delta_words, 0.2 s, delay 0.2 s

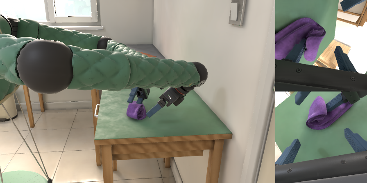R 70 386 847, -61 74 28, 43 0 90, 106. L -18 392 883, -35 57 -74, -24 -82 -52, 69. Base. Camera 1220, 0 35 94, 100 0 0

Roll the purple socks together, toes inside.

R up 1 L right 11 up 7 away 12 tipaway 5 tipright 2 open 3 B500500500
